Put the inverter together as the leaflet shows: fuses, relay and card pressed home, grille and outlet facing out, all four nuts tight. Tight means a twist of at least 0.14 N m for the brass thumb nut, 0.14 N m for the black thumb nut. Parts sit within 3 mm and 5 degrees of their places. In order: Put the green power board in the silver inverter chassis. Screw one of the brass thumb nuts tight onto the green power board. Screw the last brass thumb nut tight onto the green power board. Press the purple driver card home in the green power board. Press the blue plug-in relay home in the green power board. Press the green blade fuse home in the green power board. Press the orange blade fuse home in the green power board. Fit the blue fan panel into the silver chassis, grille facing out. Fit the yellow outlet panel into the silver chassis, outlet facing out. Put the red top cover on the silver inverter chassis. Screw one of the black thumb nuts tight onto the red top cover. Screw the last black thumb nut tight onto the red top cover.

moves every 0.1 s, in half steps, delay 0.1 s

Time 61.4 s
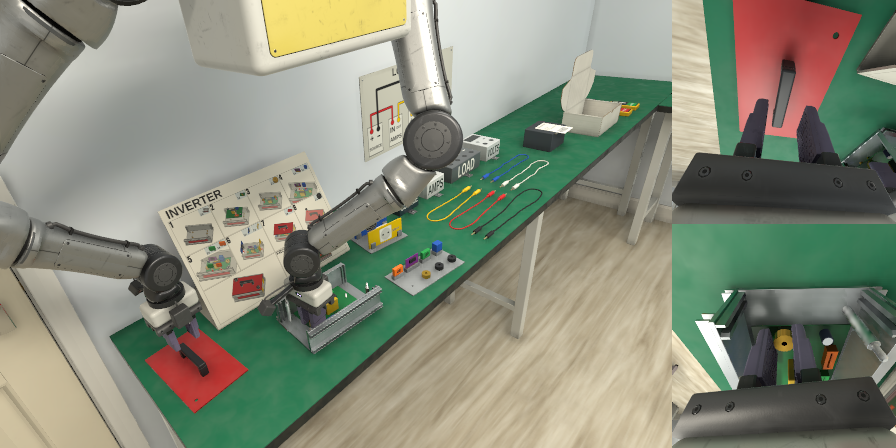C531 R472666425500600500427500568020e537571433 L407656409500600499569500573034e371549367

R500500500500520500500
hold
hold
R500500500500502500510
R500500500500502500508
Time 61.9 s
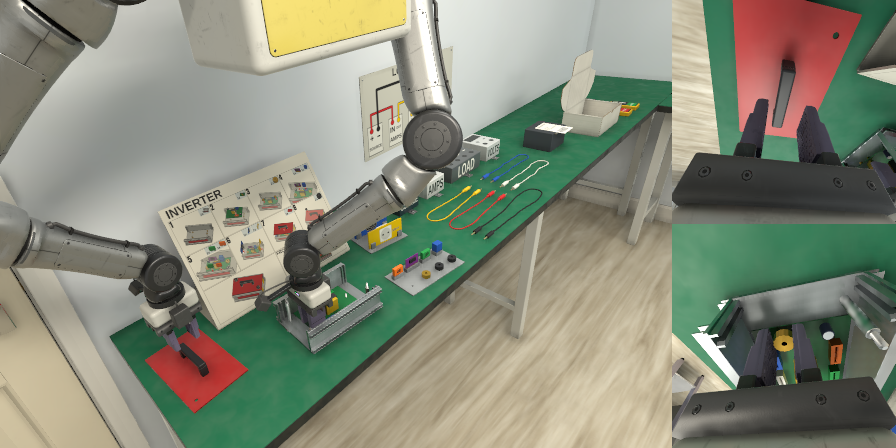C531 R471666425500600500438500579020e537571432 L407656409500600499569500573034e371549367

hold
hold
hold
hold
R502494500500498500500
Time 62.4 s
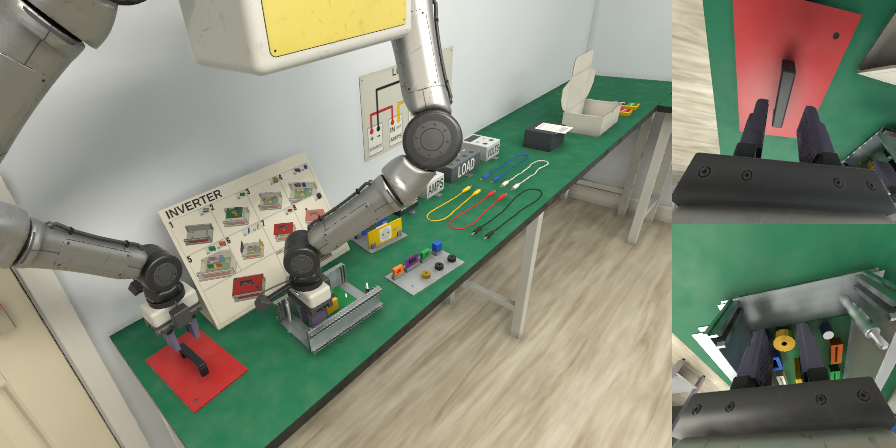C531 R471666425500600500439500579028e537571432 L407656409500600499569500573034e371549367

R507474503500490500500
R518454509500476500506e549496509
R545446524500444500500e579502540
R570452538500412500500e595506574
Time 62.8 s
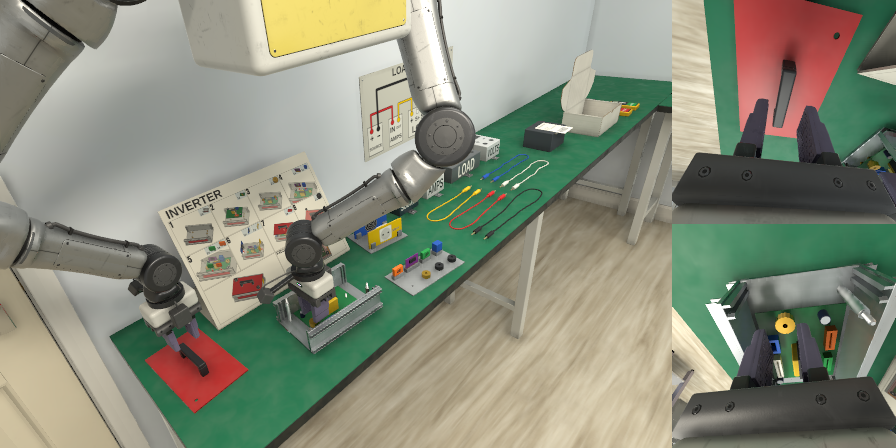C531 R474659426500600500429500570028e542570432 L406656408500600499569500573034e371549367

R584466545500396500500e594506600
R584478545500392500500e583504615
R582486546500392500500e570500623
R584492545500392500500e558494625
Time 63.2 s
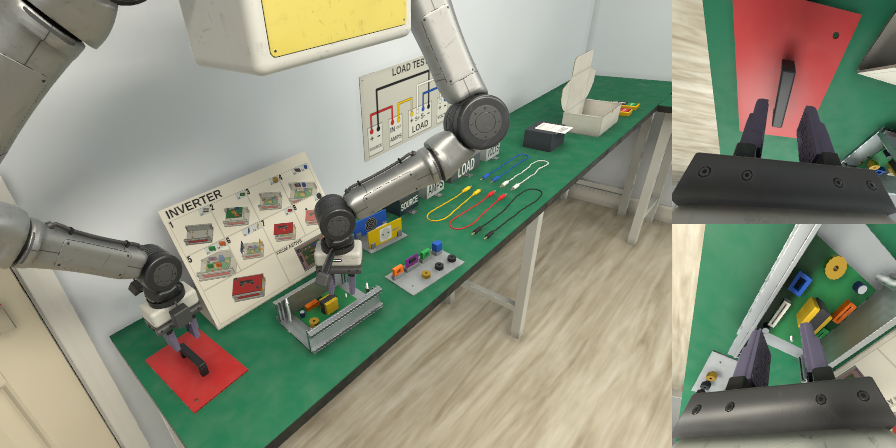C531 R491652436500600500400500502034e561571452 L407656409500600499569500573034e371549367

R584496545500392500500e548486625
R584498545500392500500e539480621
R584502545500392500500e530476616
R584504545500392500500e523472610
